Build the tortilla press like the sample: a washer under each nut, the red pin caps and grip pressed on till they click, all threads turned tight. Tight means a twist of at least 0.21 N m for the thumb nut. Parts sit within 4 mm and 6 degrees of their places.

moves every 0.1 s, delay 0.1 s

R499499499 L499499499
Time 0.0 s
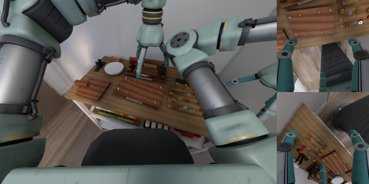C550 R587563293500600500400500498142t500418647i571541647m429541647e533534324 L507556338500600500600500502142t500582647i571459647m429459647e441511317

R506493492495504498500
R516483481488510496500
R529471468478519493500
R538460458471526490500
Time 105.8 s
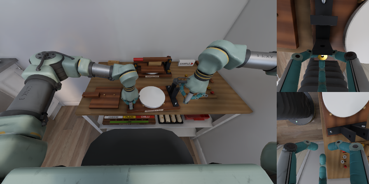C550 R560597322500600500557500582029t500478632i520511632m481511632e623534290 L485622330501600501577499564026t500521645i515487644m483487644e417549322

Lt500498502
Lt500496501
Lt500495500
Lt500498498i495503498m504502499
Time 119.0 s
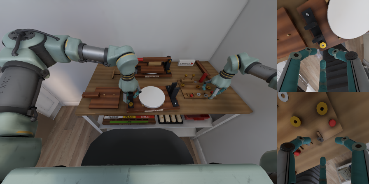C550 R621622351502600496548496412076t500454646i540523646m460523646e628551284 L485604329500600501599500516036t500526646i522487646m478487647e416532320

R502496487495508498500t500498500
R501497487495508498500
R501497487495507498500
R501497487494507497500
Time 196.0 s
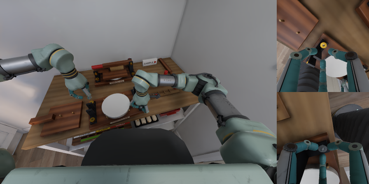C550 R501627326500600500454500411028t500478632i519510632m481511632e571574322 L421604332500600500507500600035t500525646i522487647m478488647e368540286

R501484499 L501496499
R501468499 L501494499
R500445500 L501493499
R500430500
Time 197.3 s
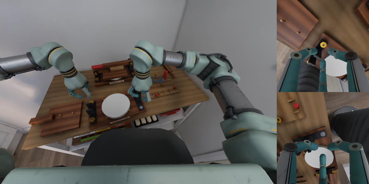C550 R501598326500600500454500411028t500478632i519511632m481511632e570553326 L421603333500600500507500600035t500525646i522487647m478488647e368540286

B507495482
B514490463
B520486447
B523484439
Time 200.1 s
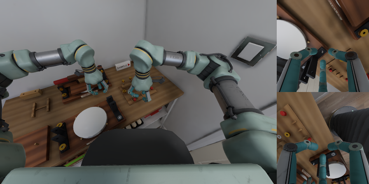C551 R501599326500600500454500411028t500478632i519511632m481511632e570553325 L442605344500600499463501593035t500525646i522487647m478488647e382542302

L578507539501452500500
L578507539500452500500
L578509539500452500500
L577513539500452500500
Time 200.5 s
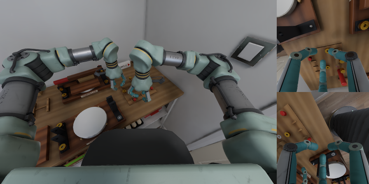C551 R501598326500600500454500411028t500478632i519511632m481511632e569553325 L465608357500600499422500563035t500525646i522487647m478488647e404547317

L576518539501452500500
L571524536501455500500
L563531532501460500500
L544536522501472500500
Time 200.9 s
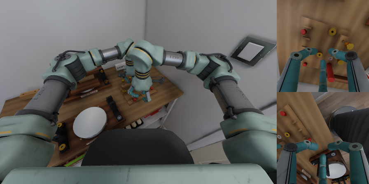C551 R500598325500600500454500411028t500478632i519511632m481511632e569553325 L488614369500600499401500517035t500525646i522487647m478488647e430552325

L524537512
L508528504501493500500
L501516500
L499506499501499500500
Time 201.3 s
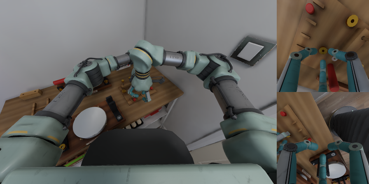C551 R500598325500600500454500411028t500478632i519511632m481511632e569553325 L497624374500600499400500498035t500525646i522487647m478488647e446560325

hold
hold
hold
hold
hold
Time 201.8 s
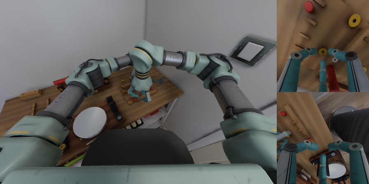C551 R500598325500600500454500411028t500478632i519511632m481511632e569553325 L497626374500600500400500498035t500525646i522487647m478488647e446561325

L498498498
hold
L498499498
hold
L499499498
hold
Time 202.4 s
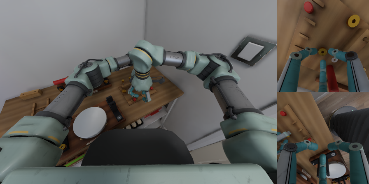C551 R500598325500600500454500411028t500478632i519511632m481511632e569553325 L497626374500600500400500498035t500525646i522487647m478488647e446561325

hold
L500503498
L501508498
L501513497
L501515498
L500511498
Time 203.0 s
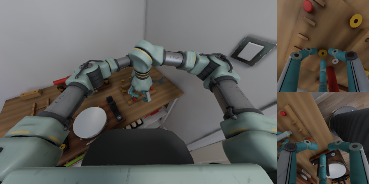C551 R500598325500600500454500411028t500478632i519511632m481511632e569553325 L497628374500600500400500498035t500525646i522487647m478488647e446562325

hold
hold
hold
Lt500497500i496502500m504502500
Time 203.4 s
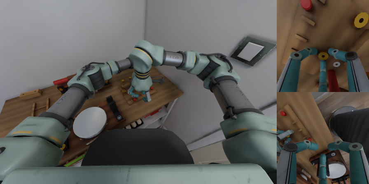C551 R500598325500600500454500411028t500478632i519511632m481511632e569553325 L497631374500600500400500498035t500525646i522487647m478488647e447564324

Lt500496500i496503500
Li496503500m504502500
Lt500496501i496503500m504502500
Lt500496501i496502500m504502500
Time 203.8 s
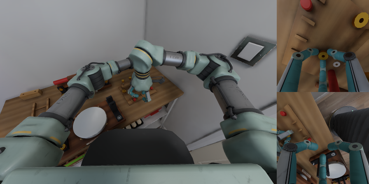C551 R500598325500600500454500411028t500478632i519511632m481511632e569553325 L497631374500600500400500498027t500522646i519489647m481489647e447564324

Lt500496500m501500500
Lt500497498i495502498m505503498
Lt500494496i491505495m509506495
Lt500492495i489507493m513508493
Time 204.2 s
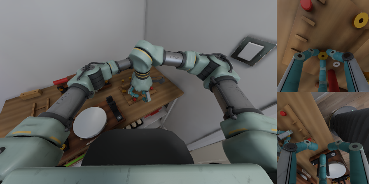C551 R500598325500600500454500411028t500478632i519511632m481511632e569553325 L497631374500600500400500498024t500520647i516490647m483490647e447564324

Lt500492496i490507494m512507494
Li491506495
Lm511506495
hold
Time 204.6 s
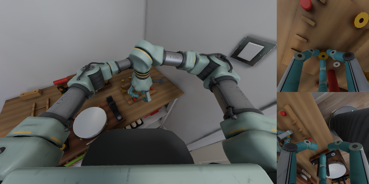C551 R500598325500600500454500411028t500478632i519511632m481511632e569553325 L497631374500600500400500498022t500520646i515491646m484490646e447564324

hold
L499491498
L499483498
L495469497501499500500
L491458494501497500500
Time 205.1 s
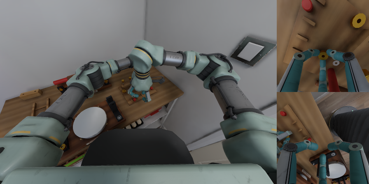C551 R500598325500600500454500411028t500478632i519511632m481511632e569553325 L497628373500600500400500498022t500520646i515491646m484490646e446563324

L487448492500496500500
L483442490500494500500
L481439488500494500500
L480440488500493500500
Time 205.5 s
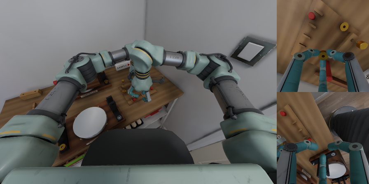C551 R500598325500600500454500411028t500478632i519511632m481511632e569553325 L493613372500600501400500493022t500520646i515491646m484490646e440555325

L482445489500494500500i491507495m511507494
L485453490499495500500t500490496i489508494m513508493
L490468493499496500500t500489495i488508493m514509492
Lt500488495i487508493m515510492
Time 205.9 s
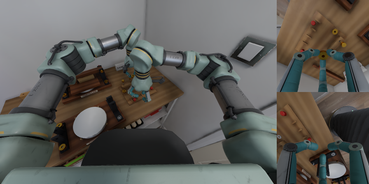C551 R500598325500600500454500411028t500478632i519511632m481511632e569553325 L488597369500600501401500487021t500520646i516491646m484491646e433544325

Lt500492497i492506496m509507495
hold
hold
L500498498t500491496
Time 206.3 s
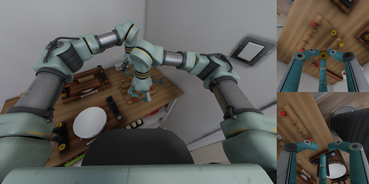C551 R500598325500600500454500411028t500478632i519511632m481511632e569553325 L487594368500600500401500485022t500520646i516492646m484491646e432541325

hold
hold
L501498498
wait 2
B497499502
B488495509
B475489520
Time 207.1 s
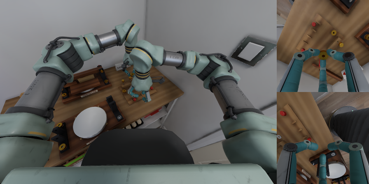C551 R501599325500600500454500411028t500478632i519511632m481511632e569553325 L487595368500600500401500485022t500520646i516492646m484491646e432541324

B462483530
B452478537
B445475542
B442474545
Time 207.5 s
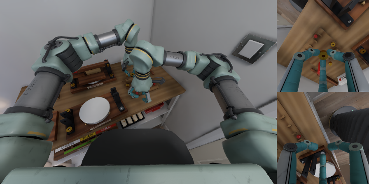C551 R501598324500600500454500411028t500478632i519511632m481511632e570553326 L487594367500600500401500485022t500520646i516492646m484491646e432541327

B443474544
B448476541
B455479535
B466485527
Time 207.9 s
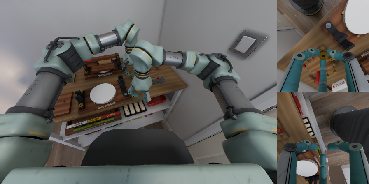C550 R500598326500600500454500411028t500478632i519511632m481511632e569553328 L487594369500600500401500485022t500520646i516492646m484491646e432541329

B478490517
hold
hold
hold
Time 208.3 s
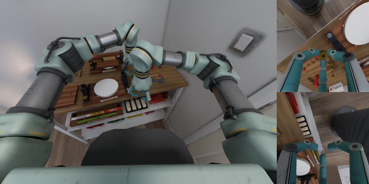C550 R500598327500600500454500411028t500478632i519511632m481511632e568553327 L487594370500600500401500485022t500520646i516492646m484491646e432542327

hold
hold
hold
hold
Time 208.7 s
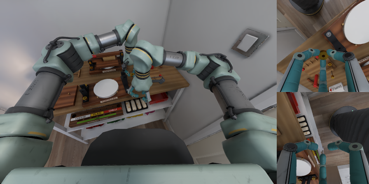C551 R501598325500600500454500411028t500478632i519511632m481511632e569553325 L487594368500600500401500485022t500520646i516492646m484491646e432541324

hold
hold
hold
hold
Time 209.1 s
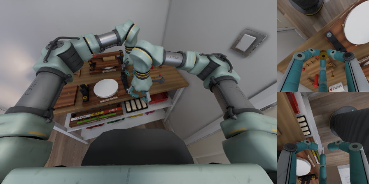C551 R500598326500600500454500411028t500478632i519511632m481511632e569553325 L487594368500600500401500485022t500520646i516492646m484491646e432541325

hold
L498498496500499500500
L486500491500495500500
L473505486500491500500
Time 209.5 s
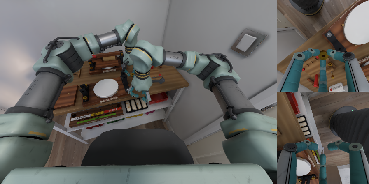C551 R500598325500600500454500411028t500478632i519511632m481511632e569553325 L487594368500600500401500485022t500520646i516492646m484491646e432541325

L468519484500489500500
L470533485500490500500t500490496i493506497m508507496
L481547489
L490553493
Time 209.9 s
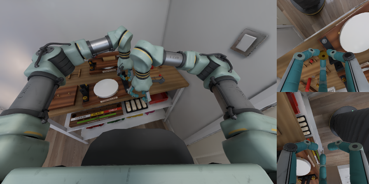C551 R501598325500600500454500411028t500478632i519511632m481511632e569553325 L478601364500600500403500475022t500520646i516492646m484491646e422545323

L497550497
L500543498
L500528498
L500515498
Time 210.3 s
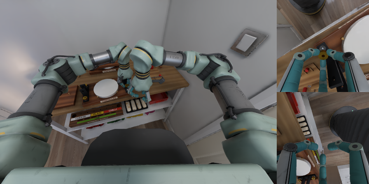C551 R500598325500600500454500411028t500478632i519511632m481511632e569553325 L477616363500600500404500473022t500520646i516492646m484491646e419556322

hold
hold
hold
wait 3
L500498499i492506495
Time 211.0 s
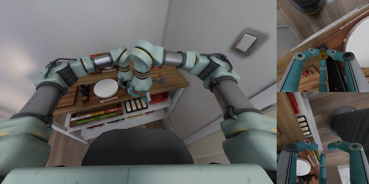C551 R500598325500600500454500411028t500478632i519511632m481511632e569553325 L477619363500600500404500473022t500520646i516492646m484491646e419558322

hold
hold
L501499500
L502501500500499500500
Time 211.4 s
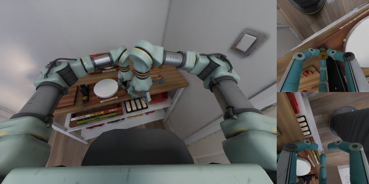C551 R500598325500600500454500411028t500478632i519511632m481511632e569553325 L477619363500600500404500473022t500520646i516492646m483491646e419558322

L502503500
L502504499
L501505499
L500505499501500500500
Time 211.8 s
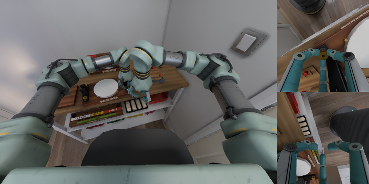C551 R500598325500600500454500411028t500478632i519511632m481511632e569553325 L477620363500600500404500472022t500520646i516492646m483491646e420559322

L500505499
L500505499
L500504499
L500498499
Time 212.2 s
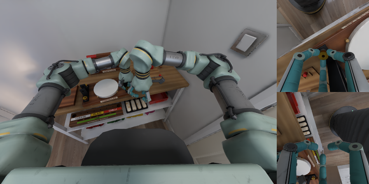C551 R500598325500600500454500411028t500478632i519511632m481511632e569553325 L477622363500600500404500472022t500520646i516492646m483491646e420560322

L500498499t500489495i491507496m510508494
hold
hold
hold
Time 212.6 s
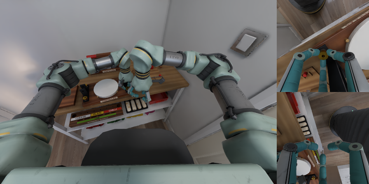C551 R500598326500600500454500411028t500478632i519511632m481511632e569553325 L477622363500600500404500472022t500520646i516492646m484491646e420560322

hold
L500499499500502500500t500490495m509507495
L500499499500513500500t500484492i484511491m517511490
L500499498500526500500t500476486i474516482m527517481
L500499498500537500500t500474484i472518479m529518478
L500499498500543500500
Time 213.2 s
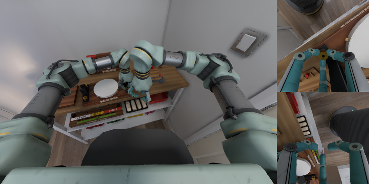C551 R500598326500600500454500411028t500478632i519511632m481511632e569553325 L477622363500600500402500482020t500519646i515491646m484492646e420560322

L501499498500545500500
L501499498500544500500t500480489i479515486m523514485
L501499498500539500500t500493497i492506496m508505496
L501499498500530500500t500501500i501500500m499500500
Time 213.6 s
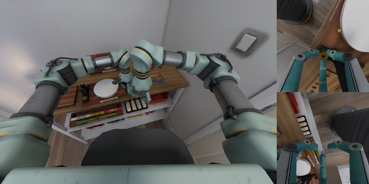C551 R500598326500600500454500411028t500478632i519511632m481511632e569553325 L477622363500600500404500528020t500519645i514491646m484492645e420557323

L502499499500510500500t500502500i502499500m498499500
L503499499500489500500t500503500i503498500m498498500
L504499500500473500500t500503500i503498500m497498500
L504499500500465500500t500509500i510495500m492495500
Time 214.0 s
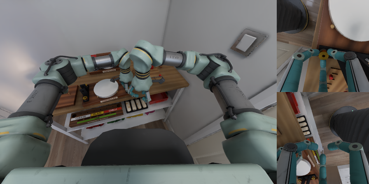C551 R500598326500600500454500411028t500478632i519511632m481511632e569553326 L478622363500600500411500546025t500523646i517490646m482491646e420556323

L503499499500462500500t500511500m492495500
L503499499500462500500m494496501
L502499499500463500500t500501501i503498501
L503499501500466500500
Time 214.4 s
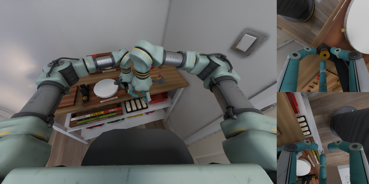C551 R500598325500600500454500411028t500478632i519511632m481511632e569553325 L479622363500600500400500509045t500533646i525485646m475486646e421558323

L504499507500475500500m499499500
L506498513
L509499516
L514499516
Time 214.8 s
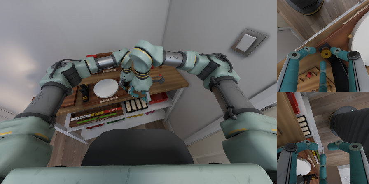C551 R500598325500600500454500411028t500478632i519511632m481511632e569553325 L480622365500600500402500479046t500532647i526484647m473485647e423560323

L520499511t500497499
L524498504
L523498493t500495499
L520498483
